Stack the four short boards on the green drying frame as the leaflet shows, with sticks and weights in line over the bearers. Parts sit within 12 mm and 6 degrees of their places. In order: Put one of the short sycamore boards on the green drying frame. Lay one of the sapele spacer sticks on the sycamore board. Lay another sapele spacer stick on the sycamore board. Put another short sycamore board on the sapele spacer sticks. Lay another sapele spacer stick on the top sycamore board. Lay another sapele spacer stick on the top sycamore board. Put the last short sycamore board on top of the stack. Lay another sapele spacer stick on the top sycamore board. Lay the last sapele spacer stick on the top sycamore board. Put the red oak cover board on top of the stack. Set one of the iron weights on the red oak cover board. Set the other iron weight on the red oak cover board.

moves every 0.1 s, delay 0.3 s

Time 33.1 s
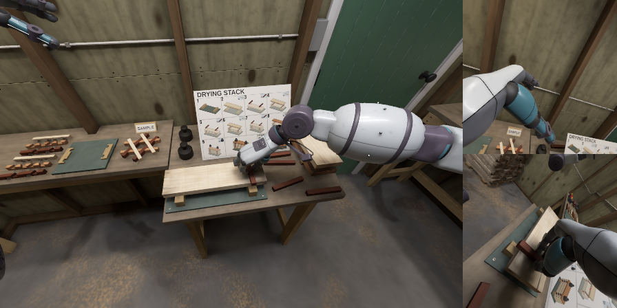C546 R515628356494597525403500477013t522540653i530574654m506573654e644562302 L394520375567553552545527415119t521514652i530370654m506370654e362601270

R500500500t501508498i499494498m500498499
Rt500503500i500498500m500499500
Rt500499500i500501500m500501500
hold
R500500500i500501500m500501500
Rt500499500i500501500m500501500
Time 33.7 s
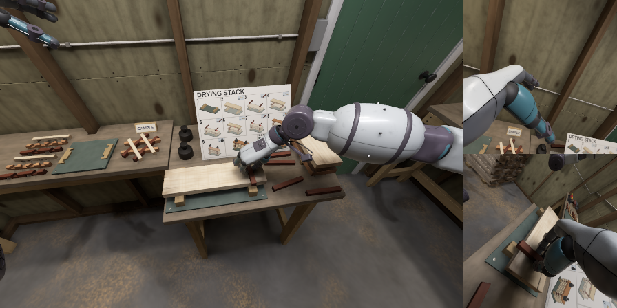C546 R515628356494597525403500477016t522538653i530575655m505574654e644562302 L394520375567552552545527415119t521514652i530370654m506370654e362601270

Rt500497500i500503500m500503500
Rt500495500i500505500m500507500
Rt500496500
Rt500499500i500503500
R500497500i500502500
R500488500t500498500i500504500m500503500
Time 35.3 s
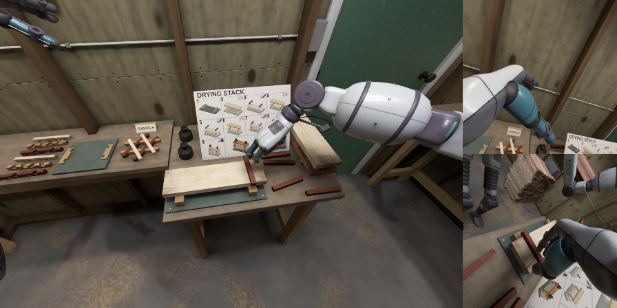C546 R528619365482596521422499437030t522533653i530583655m505583654e642560305 L394521375567553552545527415119t521514652i530370654m506370654e362602270

R522514515500474499500
R522515515500475499500
R521515514500475498500e480501518
R521515514500475498500e480499518
R521514514500476499500e481500516
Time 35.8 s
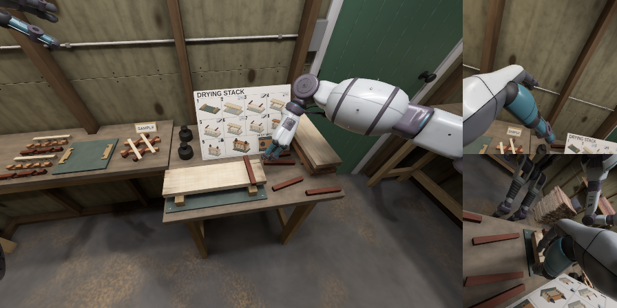C546 R540625373474596511460500409030t522533653i530583655m505583654e633563312 L394520375567553552545527415119t521514652i530370654m506370654e362602270

R520516512500480499500
R517515511500485498500
R512513508500491498500
R507509505
R503505502501499499500
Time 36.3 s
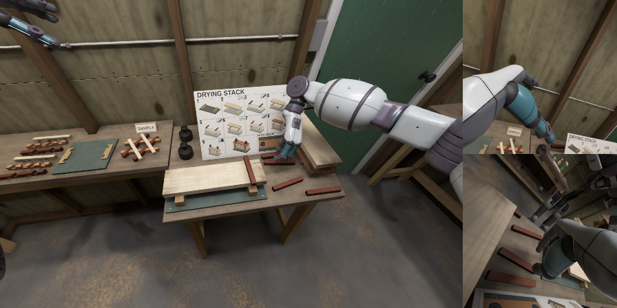C546 R551633379471596500499500400030t522533653i530583655m505583654e625564319 L394521375567553552545527415119t521514652i530370654m506370654e362602270

hold
hold
R500508500
R499516501500499499500
R499520501
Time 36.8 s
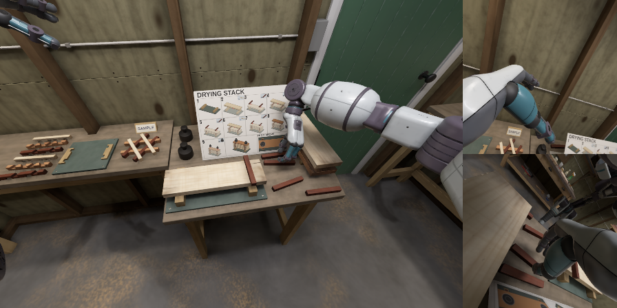C546 R553636381472596499505500400030t522533653i530583655m505583654e624565320 L394520375567553552545527415119t521514652i530370654m506370654e362602270

R499518501501499500500
R499516500e498503501
R500512500
R500506500
R500503500
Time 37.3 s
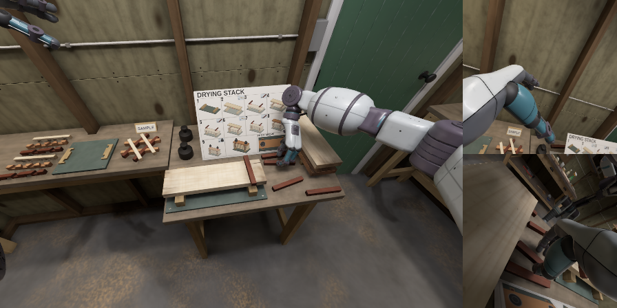C546 R553644381473596499507500400030t522533653i530583655m505583654e622568320 L394521375567553552545527415119t521514652i530370654m506370654e362602270

Rt500502500i500499500m500498500
Rt500505500i500495500m500495500
hold
Rt500504500i500495500m500495500
Rt500504500i500494500m500495500
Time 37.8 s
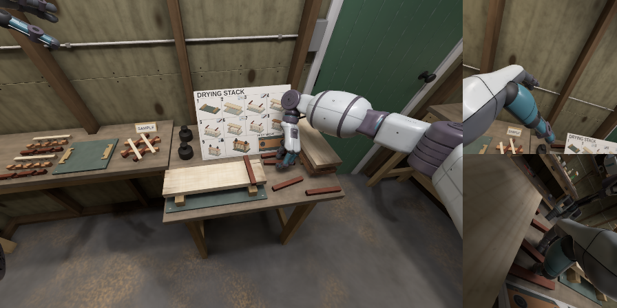C546 R553646381473596499507500400027t522535653i530582655m505581655e622568321 L394520375567552552545527415119t521514652i530370654m506370654e362602270

Rt500504500i500494500m500495500
Rt500504500i500493500m500495500
Rt500499500i500492499m500499500
Rt500503499i500496498m500499499
Rt500508498i500495498m501498499
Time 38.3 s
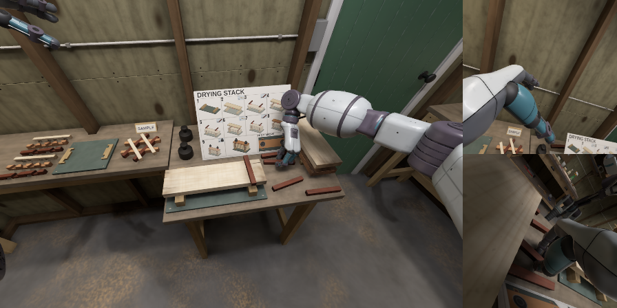C546 R553646381473596498507500400016t522540654i530577656m505574655e622568321 L394520375567552552545527415119t521514652i530370654m506370654e362602270

Rt501514496i500493497m501496498
hold
Ri500491497
hold
Rm500495498
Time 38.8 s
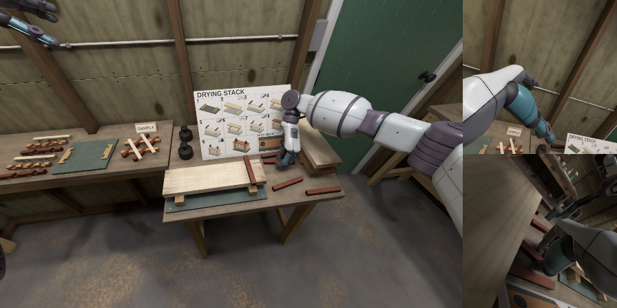C546 R553646381473596499506500400013t522541653i530575655m506574654e622568321 L394520375567552552545527415119t521514652i530370654m506370654e362602270

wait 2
R499490500
R497476500500501500500
R491462499500504500500t501510497i500493498m500496498
R483457496500508500500t501508498i500494499m500497499e505484500
R472458494500513500500e504485501
R463464492500518500500t501509498i500493498m500496499e503490501
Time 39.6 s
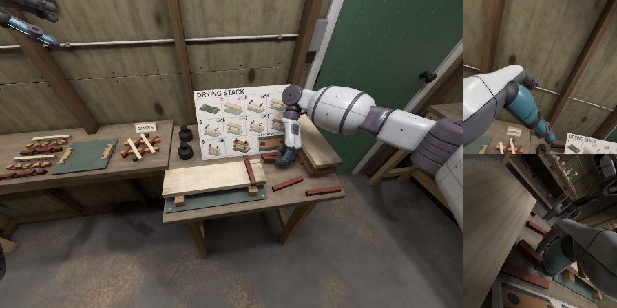C546 R551637381473596499504500400013t522541653i530575655m506574654e623566320 L394520375567553552545527415119t521514652i530370654m506370654e362602270

R456474490499520501500t501511497e501496500
R454479489499520501500t501512497i499492497e500498500
R453484487499520501500m500496498e499500501
R452489484500520501500e499502501
R451491483500519502500e498502501
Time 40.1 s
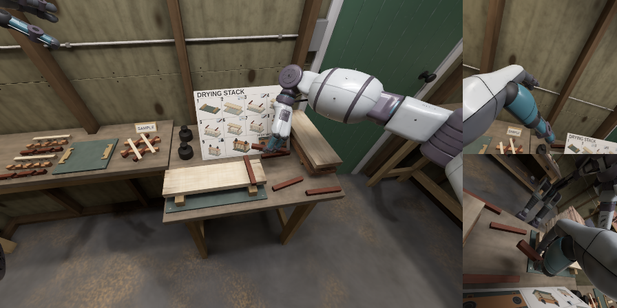C546 R532620377475597508473501404013t522540653i530574655m506573655e624561321 L394520375567552552545527415119t521514652i530370654m506370654e362602270

R451493482500519502500e497501502
R451496482500520502500e495502503
R451497481500520502500e494502504
R451499481500520502500e492502505
R451502480500520501500e489502507
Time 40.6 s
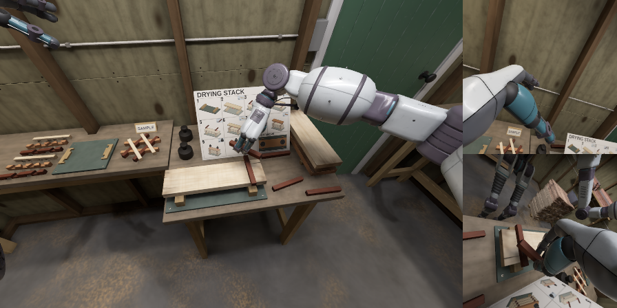C546 R507615369480597516441501419013t522540653i529574655m505573654e622560322 L394520375567553552545527415119t521514652i530370654m506370654e362602270

R451502480501520501500e486500509
R451503479501520502500e483499510
R452505479500520502500e480500512
R452506479500519502500e475501514
R451510479501519501500
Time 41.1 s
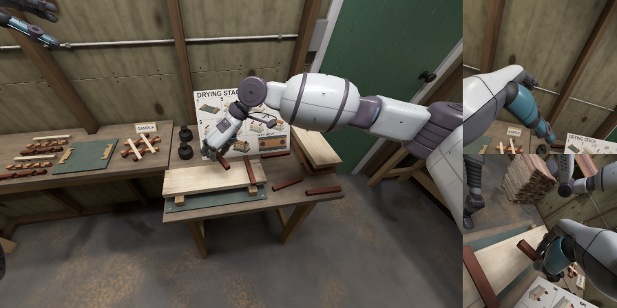C546 R482616359487596523416502446013t522540653i529574655m505573654e615560327 L394521375567553552545527415119t521514652i530370654m506370654e362602270

R450511480501518501500
R455513482501513501500
R463514485501508501500
R477513491
R488512495
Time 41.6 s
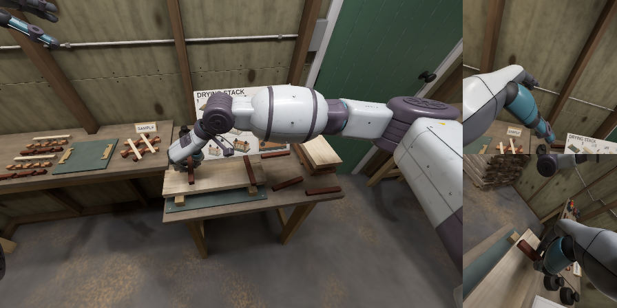C546 R457620348495596526403501476013t522540653i529574655m505573654e597563335 L394521375567553552545527415119t521514652i530370654m506370654e362602270

R496507499500500501500
R499503499t501509498i500495499m500497499
hold
hold
Ri500494498
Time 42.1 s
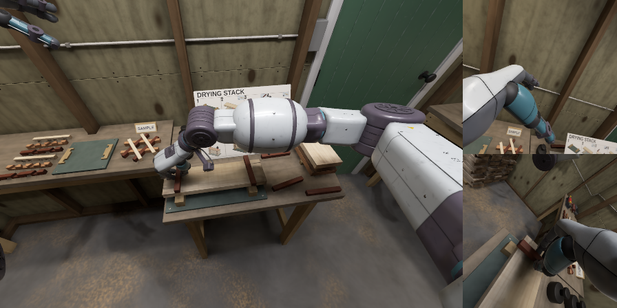C546 R450624345495596526402500479013t522540653i529575655m505573654e591567337 L394520375567553552545527415119t521514652i530370654m506370654e362602270

hold
R500501500e500497501
R499504499500499501500
R497508498500497501500
R498509499
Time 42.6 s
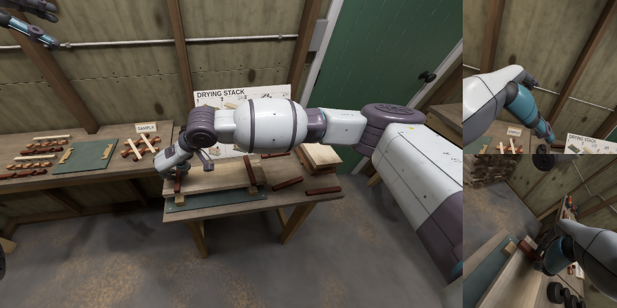C546 R450625345495596526402500479014t522540653i530575655m505573655e591566337 L394520375567553552545527415119t521514652i530370654m506370654e362602270

R499507500
R500504500
hold
hold
Rt501507498i500496499m501498499
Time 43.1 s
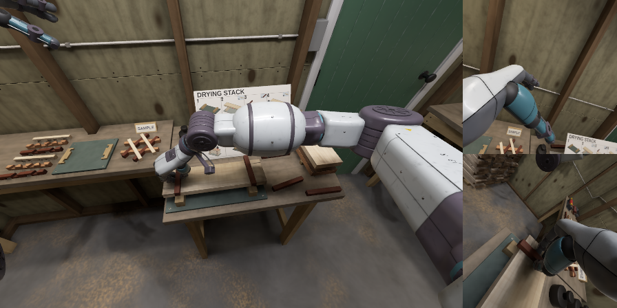C546 R449628345493596526403500476014t522540653i530575655m505573655e591568336 L394520375567553552545527415119t521514652i530370654m506370654e362602270

R500500500t500502500i500499500m500499500
Rt500499500i500501500m500501500
hold
Rt500499500i500501500m500501500
Ri500501500m500501500
Rt500497500i500503500m500503500
Rt500495500i500505500m500506500
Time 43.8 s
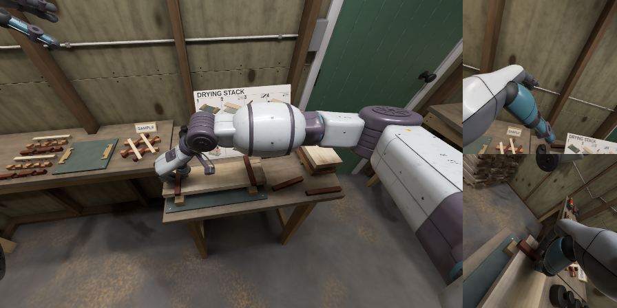C546 R449628345493596526403499476017t522538654i530577655m505575655e591568336 L394520375567553552545527415119t521514652i530370654m506370654e362602270

hold
Rt500499500
R500499500t500502500i500499500m501500500
R501492500t500499500i500502500m500502500
R502481500t500501500i500499500m500499500
R512472504499503500500t500497500i500502500m500503500
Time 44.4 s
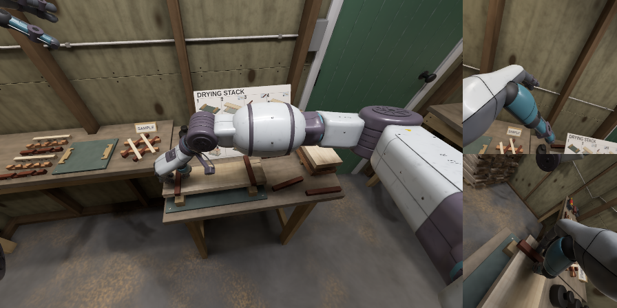C546 R449628345493596526403499476026t522535654i530581655m506581655e591568336 L394520375567553552545527415119t521514652i530370654m506370654e362602270

R527468509499507500500t500494500i500505500m500506500
R538470513497514500500t500491500i500509500m500509500e534480490
R541475514496521500500t500490500i500510500m500510500
R538480515495525500500t500489499i500511499m500511499
R535486515495526500500t500489499i500511499m500511499
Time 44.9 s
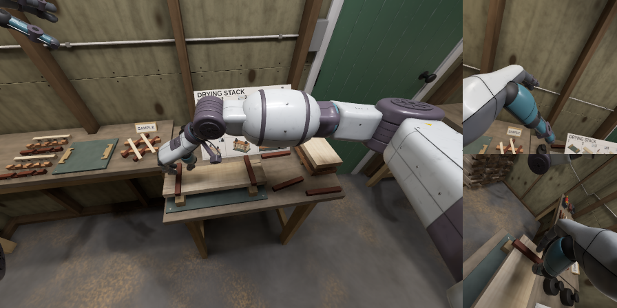C546 R460615348496597525401499487037t522529654i530587655m506587655e601561334 L394521375567552552545527415119t521514652i530370654m506370654e362602270

R533489515495526500500t500489500i500511500m500511500
R533493515495526501500t500489500i500511500m500511500
R534495516496526501500t500489500i500511500m500511500e521497487
R535496517496526501500t500488500i500511500m500511500e520496488
R534497517496526502500t500488500i500511500m500511500e519498487
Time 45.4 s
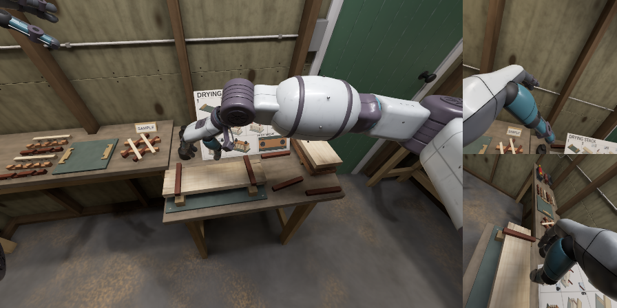C546 R479607356504599515406499533072t521512653i530604655m506604654e615558327 L394521375567552552545527415119t521514652i530370654m506370654e362602270

R533500517496526503500t500489500i500510500m500510500e518502487
R533500518497526503500t500490500i500509500m500510500e517501487
R535502518497526503500t500490499i500507500m500511500
R535501518498526503500t500490497i500510497m500511499
R535503517498526503500t500490496i500510496m500510497
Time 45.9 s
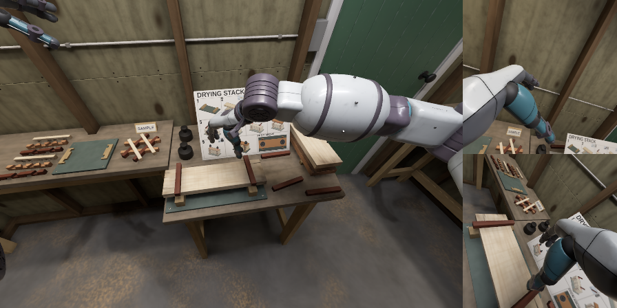C546 R497606365504600505432499574108t521494653i530622655m505622654e626558320 L394520375567553552545527415119t521514652i530370654m506370654e362602270

R534503517499526503500t500493497
R534503517499526504500e512501489
R535504517499526504500e511500489
R535504517499526504500e510502490
R534503516500526504500e508503491
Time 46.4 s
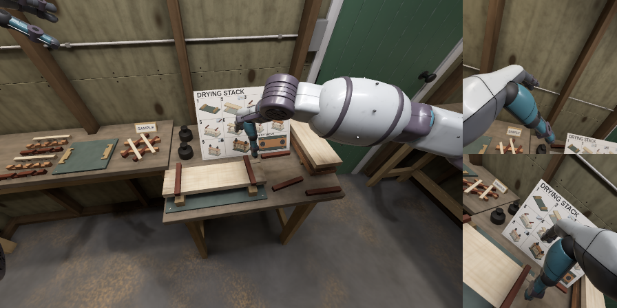C546 R515607374498600500475500597119t521481649i530630653m505635652e634559313 L394520375567552552545527415119t521514652i530370654m506370654e362602270

R534504515501526504500e507503492
R534503516501526504500
R534504516501526504500
R534504516502526503500
R534505515502526503500
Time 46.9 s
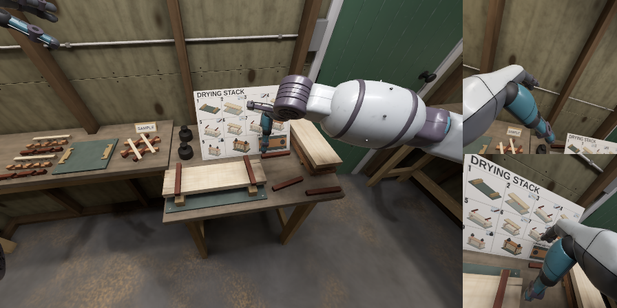C546 R533609383489599502523500597119t521481649i530630653m505635651e639561307 L394520375567552552545527415119t521514652i530370654m506370654e362602270

R534504515502526503500e502502497
R534504515503526503500e501501498
R533504515504526503500e499503500
R533506514503526502500e498506501
R533505516504526502500e496506503
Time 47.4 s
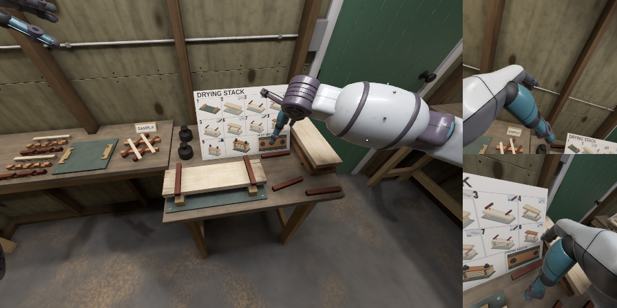C546 R551611392485598513566500575119t521481649i530630653m505635651e641563305 L394520375567552552545527415119t521514652i530370654m506370654e362602270

R533504516504526502500e495505503
R536506516504525501500e496505503
R539506518504524501500e497504502
R538508518503519500500
R535506517502512500500
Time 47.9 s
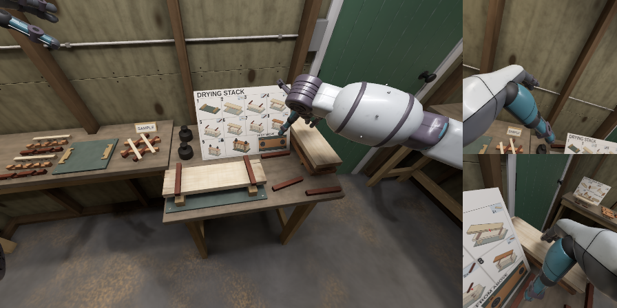C546 R570613401489596526593501537119t521481649i530630653m505635651e640565305 L394520375567552552545527415119t521514652i530370654m506370654e362602270

R527507513501507499500
R518507508
R508505503
hold
R500500500
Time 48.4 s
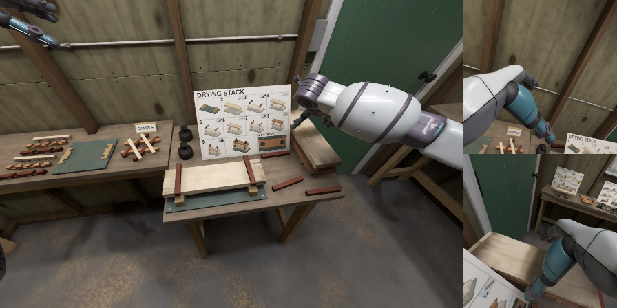C546 R586617409495595531599500516119t521481649i530630653m505635651e640567304 L394520375567553552545527415119t521514652i530370654m506370654e362602270

hold
hold
R498507500
R497514500501500501500
R497520500e499505499
R499520500t500503502i500497501m500499501
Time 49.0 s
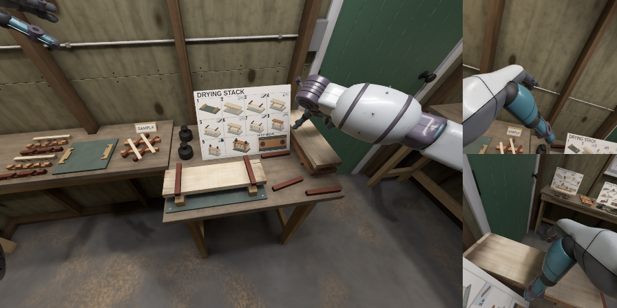C546 R587618409495595531599500516119t521481649i530630653m505635651e641567304 L394520375567552552545527415119t521514652i530370654m506370654e362602270

R499517500t500507503i500493501m500496503
R499513499t500510504i500491501m500492503
R500506500t500511502i500492499m500490501
Rt500510501i500506498m500489500
R499500500t500508501m500489500
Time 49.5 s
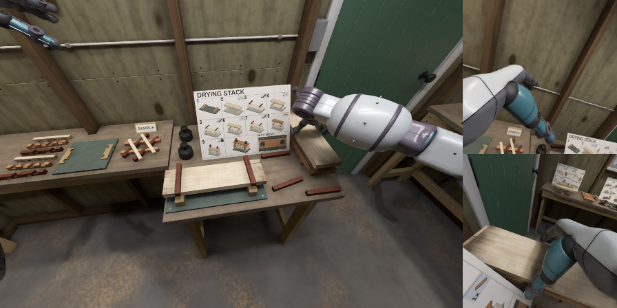C546 R586628409494595532599501516119t521487652i530622656m505631654e640571303 L394521375567553552545527415119t521514652i530370654m506370654e362602270

Rt500500501m500489501
Rt500504502i500492502m500497501
Rt500519503i500481503m500492500
R500499499t501537504i500473503m500489500
R501492498t501541503i500476502m500486500
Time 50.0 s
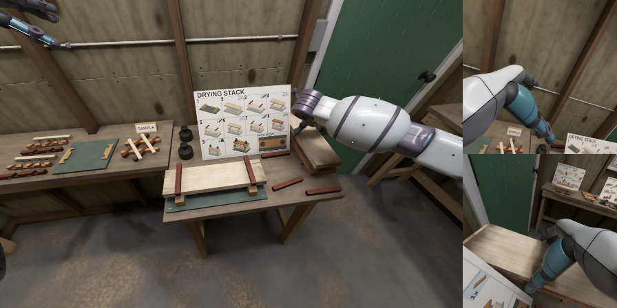C546 R586628409494595532599501516112t521491653i530626655m506620654e640571303 L394521375567552552545527415119t521514652i530370654m506370654e362602270

R505483495i499476502m500485500
R514476485
R524472473e525482476
R529471464t501539502m501485500e530479468
R529470460e530478464
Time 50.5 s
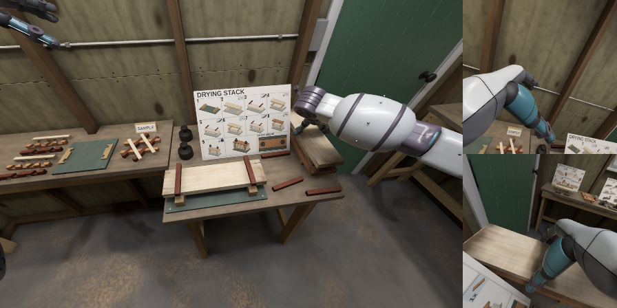C546 R589623406494595532599501516105t521495654i529620656m505620654e643568300 L394521375567553552545527415119t521514652i530370654m506370654e362602269

R523471457500499500500e529478461
R516471456499496500500e526477461
R503470456499492500500e523478463
R490469457499488500500e518480468
R474472463499484500500e511484479
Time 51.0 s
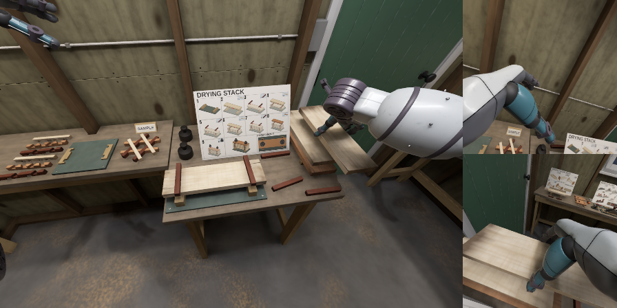C546 R601609385494594532598500519105t521495654i530620656m506620655e658557281 L394521375567552552545527415119t521514652i530370654m506370654e362602270

R462476471499482500500
R454483479499481500500
R450488485499480500500t502538502i500475502
R448491489499480501500
R447493491499480501500
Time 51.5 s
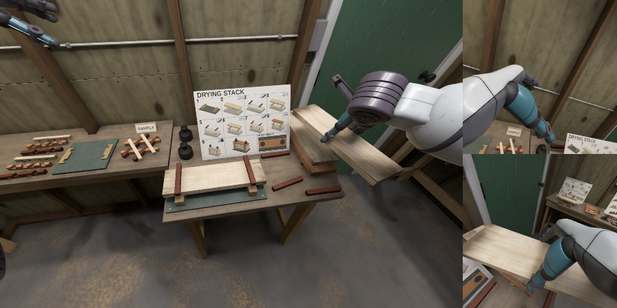C546 R587596368486595529589500545105t520495654i530620656m506621655e664551272 L394520375567552552545527415119t521514652i530370654m506370654e362602270

R446495493500480501500e487506523
R446497495500480500500e486506526
R446498496500481500500e485509527
R446500496500481501500e482511527
R446501497500481501500e481509527
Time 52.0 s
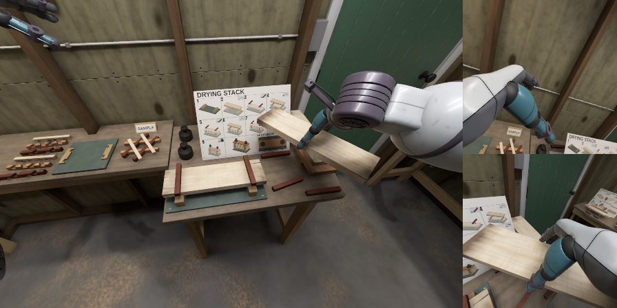C546 R559593363477595522567500574105t520495654i530620656m506621655e658554283 L394520375567553552545527415119t521514652i530370654m506370654e362602270

R446504497500480501500e478509528
R446505497500480501500e478511527
R447506497500481500500e476511528
R447507497500481500500e475511527
R447509496500481501500e474512525
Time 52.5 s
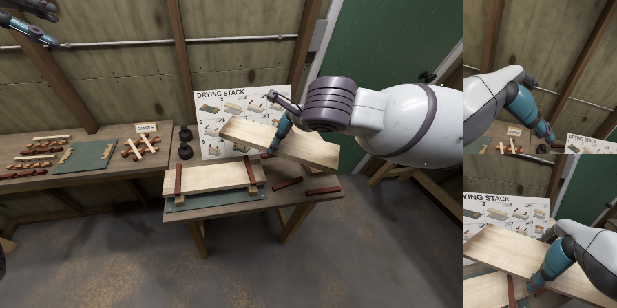C546 R530595360471595512537500593105t520495654i530620656m506621655e647560299 L394521375567553552545526415119t521514652i530370654m506370654e362602270

R447511495500481501500e473513524
R448514495500481501500t503537502i499474501e473513522
R450518494500482501500e473515520
R453522493500484501500e473517518
R460526492500488501500e476519513
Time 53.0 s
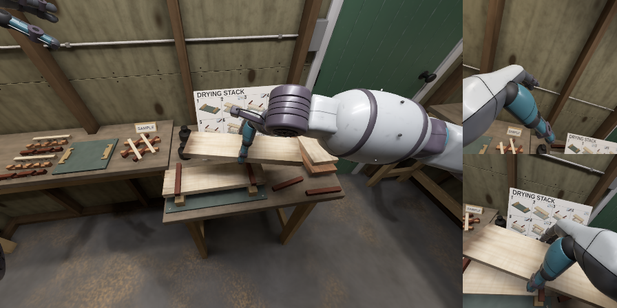C546 R502601357469595501503500600105t521495654i530620656m506620655e632567313 L394521375567553552545527415119t521514652i530370654m506370654e362602270

R470526492501493501500e480518508
R483523494501497501500e489515503
R492517496500499501500e496511499
R499508499e500505498
hold
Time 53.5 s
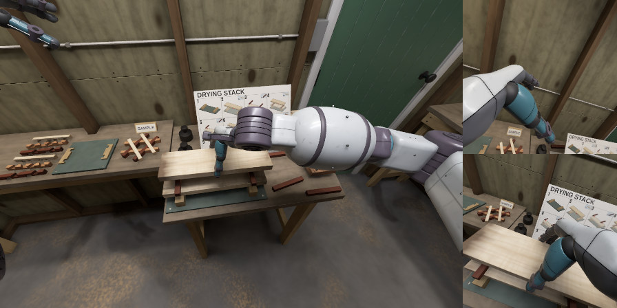C546 R484614353469595495484500599105t521494654i530619655m506620655e620576319 L394521375567553552545526415119t521514652i530370654m506370654e362602270

hold
hold
hold
hold
R500505498
R499511497500499499500
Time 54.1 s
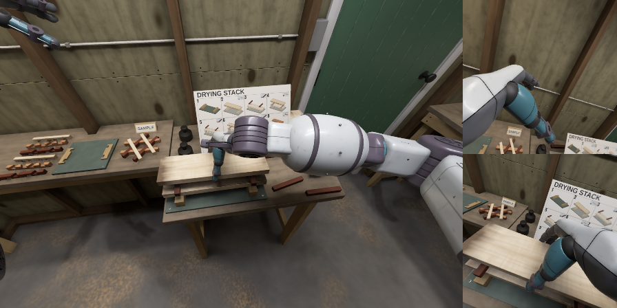C546 R483617353469595495484500599105t521494654i530619655m506620655e620577319 L394521375567553552545527415119t521514652i530370654m506370654e362602270

R499512497
R500509499
R500506499
R500504499
R500501500
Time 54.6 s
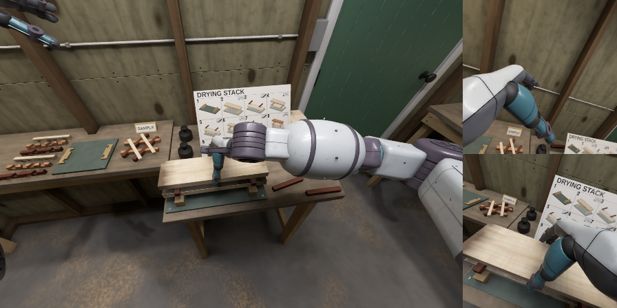C546 R483622352470595494483500599105t521494654i530619655m506620655e620580318 L394521375567553552545527415119t521514652i530370654m506370654e362602270

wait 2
R500502500500500500500t501528503i499481502m500489500
R500501500t500509502i500494501m500496500
Rt500499500i500501500m500501500
hold
Ri500501500m500501500
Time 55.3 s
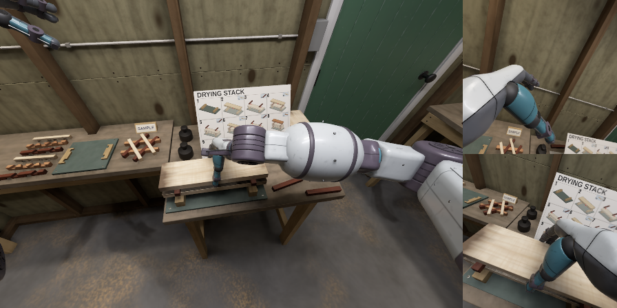C546 R483623352470595494483501599109t522491653i530621655m506621655e619580318 L394521375567553552545527415119t521514652i530370654m506370654e362602270

Rt500501500m500501500
R500499500i500501500m500501500
R500489500t500496499i500502500m500506500
R502478501t500498500i500502500m500504500e501486505
R512472508500503499500t500496499i500505499m500506500e507480503
R524473517500508499500t500493497i500508498m500507499e513481498
R534481524500516498500t499489495i500510496m500509497e513486496
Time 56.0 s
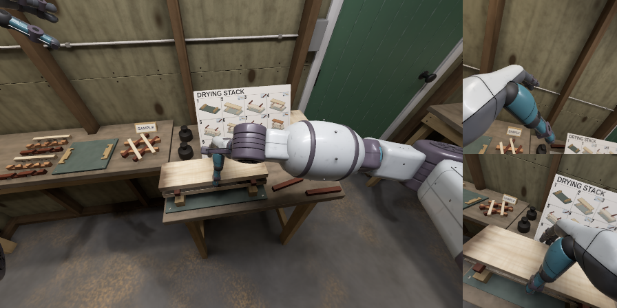C546 R483619352469595494483500599116t522489653i530624655m506626655e620578318 L394520375567553552545527415119t521514652i530370654m506370654e362602270

R537490527500522498500t499487493i500511494m500510494e508492497
R537495529500525497500t500488493i500511493m500511493e503495499
R537497529500526496500t497491494i500510493m500510494e499497501
R537498528500527496500t500496496m500506496e497498503
R537500527500527496500e495499504
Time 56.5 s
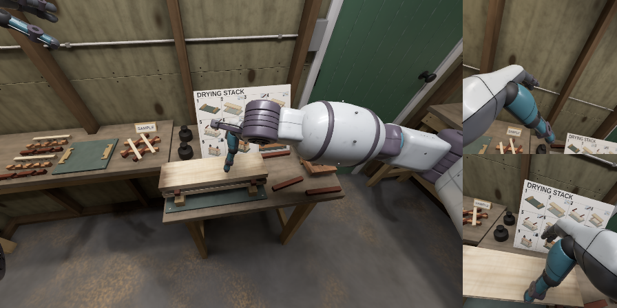C546 R499610365472596503514501599119t521475646i530638649m506639649e625572317 L394520375567553552545527415119t521514652i530370654m506370654e362602270

R537502526500527496500t502500500e494499504
R538504525499527496500i500501500e494500504
R539508523499527496500e495503504
R539512522498526496500e495505503
R539515520498526496500e495504502
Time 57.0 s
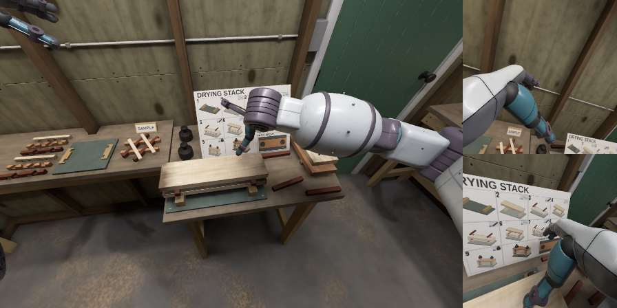C546 R520611380481597513559500581119t522471643i530645644m506645645e624571318 L394521375567553552545527415119t521514652i530370654m506370654e362602270

R538519517498527496500e497493505
R536526513498527497500e497483508
R533531511498526497500e496479510
R526535509498522498500e493482510
R519538506498517498500e492496507
